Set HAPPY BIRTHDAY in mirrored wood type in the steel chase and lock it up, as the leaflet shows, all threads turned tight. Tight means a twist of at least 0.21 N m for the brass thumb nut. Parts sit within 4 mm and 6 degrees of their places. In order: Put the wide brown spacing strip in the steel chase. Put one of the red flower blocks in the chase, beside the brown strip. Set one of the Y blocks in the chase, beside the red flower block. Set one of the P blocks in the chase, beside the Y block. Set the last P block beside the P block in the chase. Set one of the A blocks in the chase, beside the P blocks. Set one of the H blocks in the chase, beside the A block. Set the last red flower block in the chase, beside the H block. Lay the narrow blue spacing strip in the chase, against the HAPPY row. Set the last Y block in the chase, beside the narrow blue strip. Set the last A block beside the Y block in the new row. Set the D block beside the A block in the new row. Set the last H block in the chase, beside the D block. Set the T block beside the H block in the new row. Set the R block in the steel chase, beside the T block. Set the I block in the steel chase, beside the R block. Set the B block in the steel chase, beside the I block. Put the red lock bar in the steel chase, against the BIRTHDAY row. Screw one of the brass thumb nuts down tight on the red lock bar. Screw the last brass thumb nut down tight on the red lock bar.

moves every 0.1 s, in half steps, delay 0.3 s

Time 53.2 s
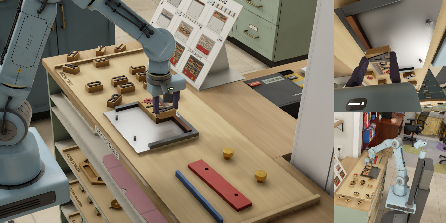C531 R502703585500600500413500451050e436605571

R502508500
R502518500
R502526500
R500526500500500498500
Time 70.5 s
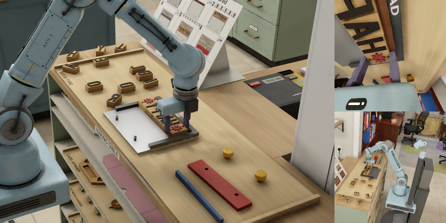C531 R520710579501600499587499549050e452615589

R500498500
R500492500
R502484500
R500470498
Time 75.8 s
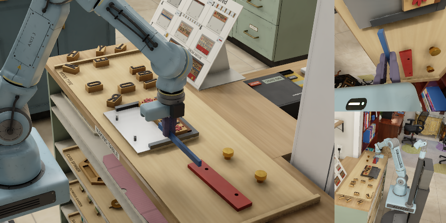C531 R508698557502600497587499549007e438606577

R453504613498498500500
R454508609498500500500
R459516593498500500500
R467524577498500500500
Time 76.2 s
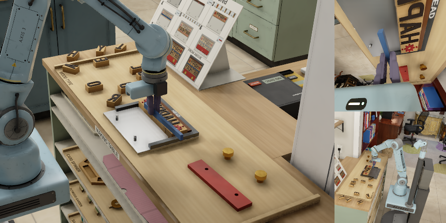C531 R497698582503600495587499550007e427603581

R479528549
R491526521
R497520503
R500510500
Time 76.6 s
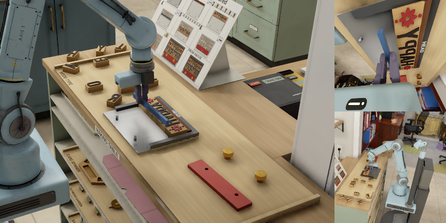C531 R490703599504600494587500549007e424603586

hold
hold
R502516502
R501530504
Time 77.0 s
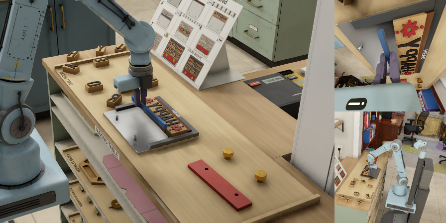C531 R489705600504600494587500549007e425604587

R500532502
R498522500
R497514503
R496506507
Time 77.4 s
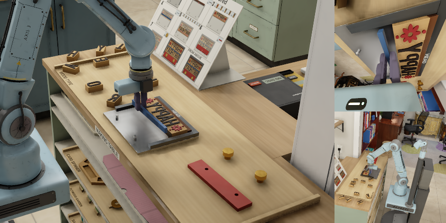C531 R489710600503600494587500549007e428605590

R497502505502500500500
hold
R499504504505500503500
R499504504507500504500
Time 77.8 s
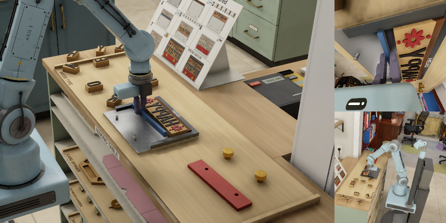C531 R489712601504600494587500549007e429606591

R500506502507500504500
R500506502505500503500
hold
hold
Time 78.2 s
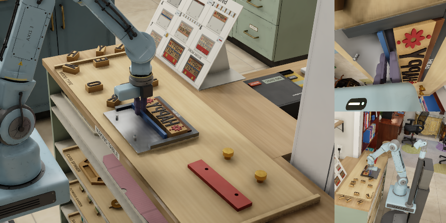C531 R489713601501600499587499549007e431606590

R498500502500500500510
R498502502500500500506
R500500500
hold
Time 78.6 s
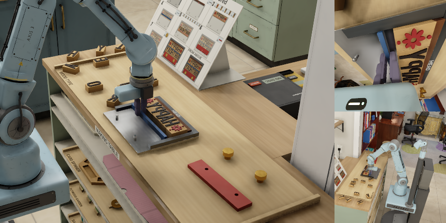C531 R489713601500600500587500549009e431606589

hold
R500492500
R502484500
R502480500
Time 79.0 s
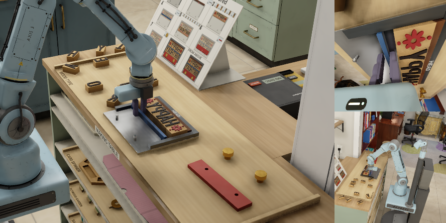C531 R489713601500600500587500549013e431606589

R501482496
R500486473
R503492449
R503500439
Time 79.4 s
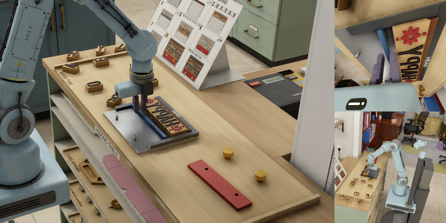C531 R489709600500600500587500549013e429605588

R503508447
R503518466
R503526484
R505522495
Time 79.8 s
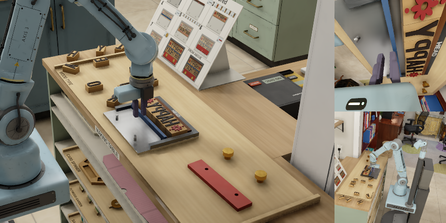C531 R490709589501600500587500549013e429604583

R504516501
R509508506
R514502509
R516500510
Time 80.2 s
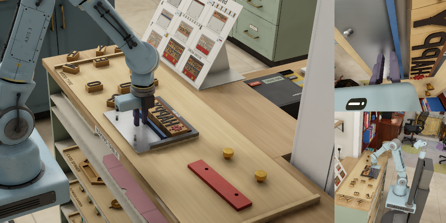C531 R491714587500600500587500549013e433605585

R513500507
R509500504
R507500504
hold
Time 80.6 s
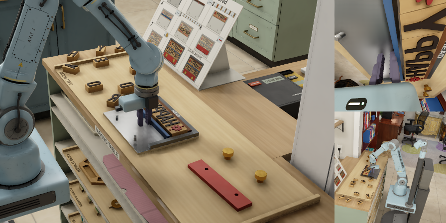C531 R494714589500600500587500549013e435607586

hold
R498492500500500500540
R496482499500500500540
R496464499500500500540
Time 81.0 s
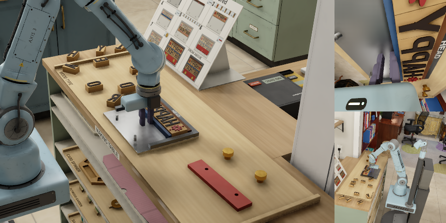C531 R495714589500600500587500549013e436607587

R496452507500500500532
R484450544500494500500
R472456584500484500500
R462468608500478500500
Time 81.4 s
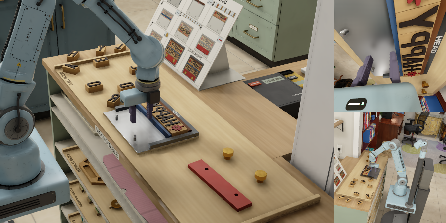C531 R494707590500600500587500549055e430605584

R461478612500476500500
R461484614500476500500
R458488616500476500500
R458492616500474500500
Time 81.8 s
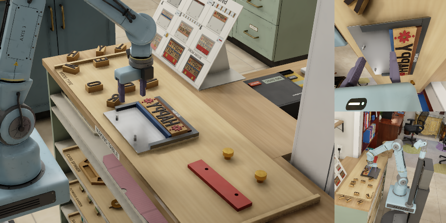C531 R486699611500600500579500562059e423603586

R458494618502474500500
R458496616502474500500
R460496616500474500500
R460498618500474500500e497526559
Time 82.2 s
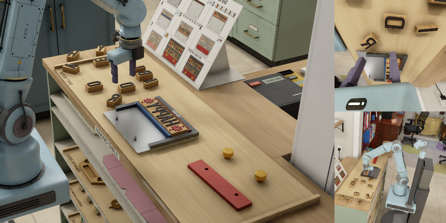C531 R477697637501600500566500576059e422604594

R458500616502474500500
R458502618502474500500
R460504616500474500500
R458506616500474500500
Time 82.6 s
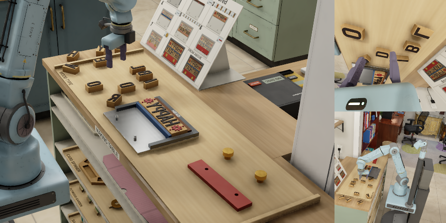C531 R468696663500600500549500587059e421610606

R458506616500474500500
R460510616500474500500
R460514616502476500500
R459516612502478500500
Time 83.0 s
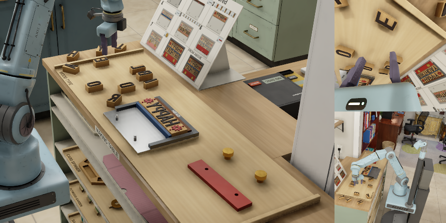C531 R459697688500600499531501595059e422618622

R463518603502478500500
R471526588502482500500
R478530563500488500500
R489528532
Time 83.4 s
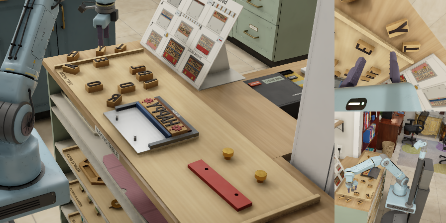C531 R450701713500600499513501599059e422632639

R497526512
R500516500
hold
R500500500
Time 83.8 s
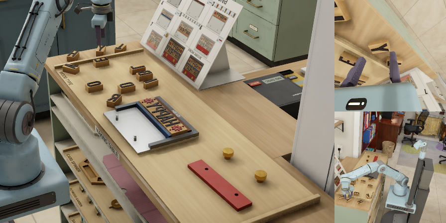C531 R447707722500600499508501600059e422640646

hold
hold
hold
R500514498
R500528498502498500500
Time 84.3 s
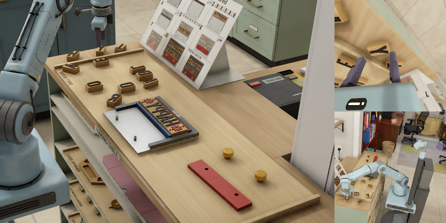C531 R447708722500600499508501600059e422640646

R500530498
R500524498
R498516498
R498508498
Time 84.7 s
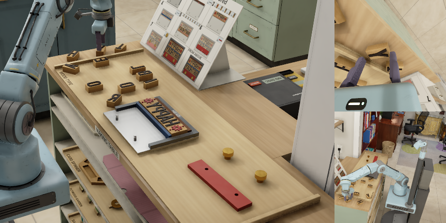C531 R447712722500600500507500600059e422641646

hold
hold
R500500500500500500460
R500500500500500500460
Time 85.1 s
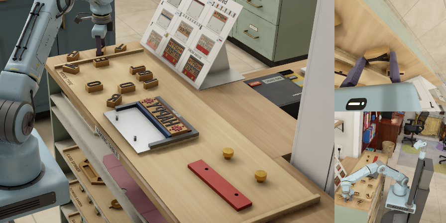C531 R447714721500600500507500600059e423641646

R502500500500500500460
R502500500500500500460
R500500500500500500490
R500500500500500500490
R500496500500500500490
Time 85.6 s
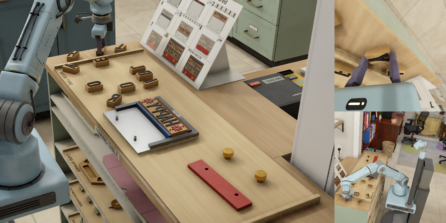C531 R447714721500600500507500600050e423641646

R500474498
R502450490500502500500
R514440456500510500500
R530442419498518500500
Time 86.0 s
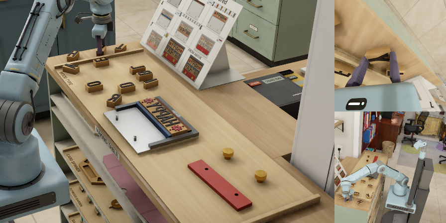C531 R447714721500600500507500600050e422640646

R537452394500524500500
R540468384500528500500
R541476378498532500500
R541480378498532502500
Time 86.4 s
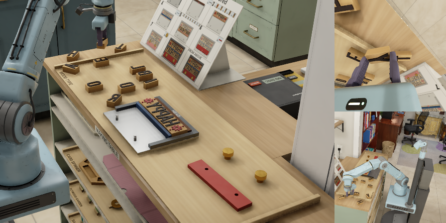C531 R451701709500600500517500599050e422626633

R541486378498532502500
R543488378498532500500
R543492378500532500500
R543494376500534500500
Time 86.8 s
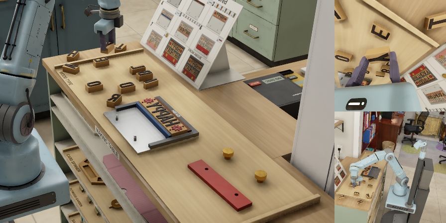C531 R459696686500600500537500593050e421616619

R543496378498534500500
R541498378498532500500
R540502380500532500500
R542504380500532500500
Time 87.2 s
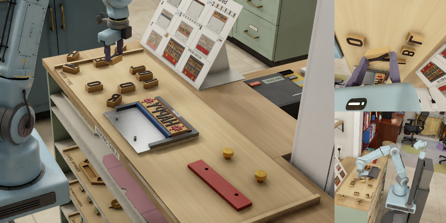C531 R470694655500600501561499579050e420607599

R542508382498530500500
R539514388498528500500
R532520409500522500500
R523526431500516500500
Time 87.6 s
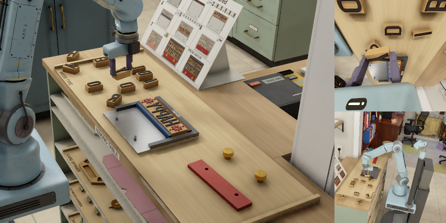C531 R478695631500600501577499564050e419604590

R513528460
R505526487
R500516500
R500506502
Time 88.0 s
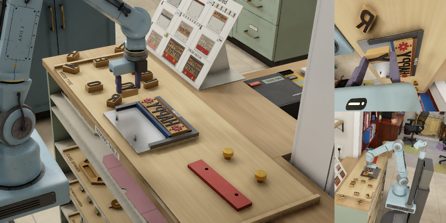C531 R485700610501600500587499549050e422603586

hold
hold
R498510500
R498520498
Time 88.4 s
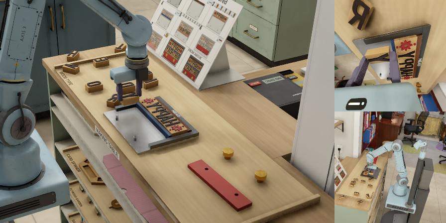C531 R485703609501600500587499549050e423604587

R500526498
R500526500
R500522502
R500514500
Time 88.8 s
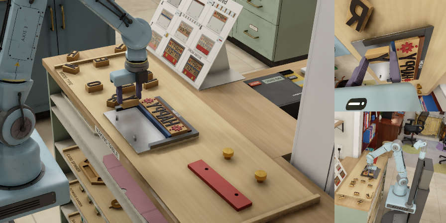C531 R485706609501600500587499549050e424604588

R500508502
R499504506
R499502504
R500502502
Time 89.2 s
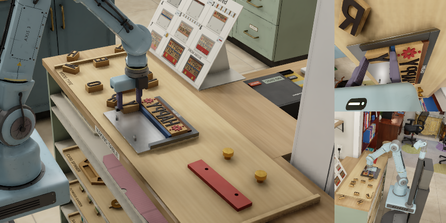C531 R485710609501600500587499549050e426605590

hold
hold
R500502502500500500510
hold
hold
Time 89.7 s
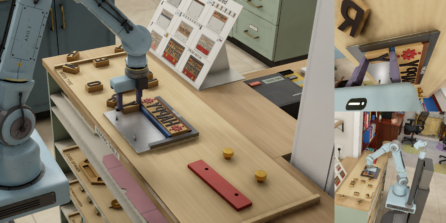C531 R485711609501600500587499549050e427606590

hold
R500500500
R500494500
R500484502
R495468505500498500500
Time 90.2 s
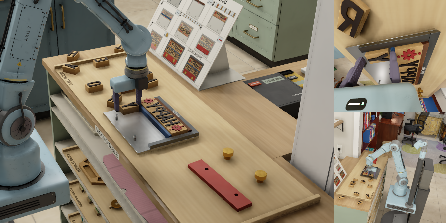C531 R485711610501600500587499549060e427606590

R487454514500490500500
R458454542500464500500
R431464571500438502500
R413474588500420502500
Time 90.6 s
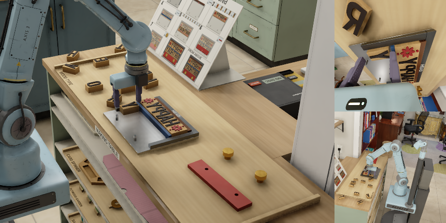C531 R484705610501600500586499551060e423604587

R411482591500412500500
R409490591500410500500
R411494591500410500500
R410496593500410502500
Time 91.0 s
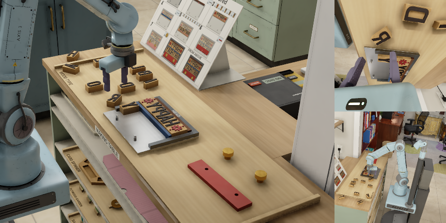C531 R469698626500600500551500586060e415602584

R409500591500410502500
R408504593500408500500
R411506591500410500500
R413510590502414502500
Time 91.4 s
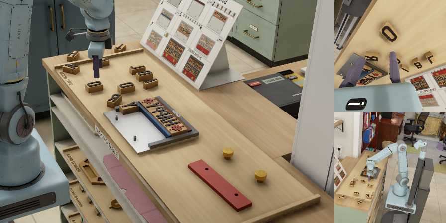C531 R449697646500600499484501599060e412602589

R416516584502420502500
R429522571500436502500
R447528554500456500500
R473530529502478500500
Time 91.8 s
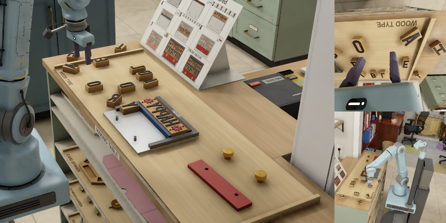C531 R429698666500600500425500567060e411606601

R490526510502492500500
R500516500
hold
hold
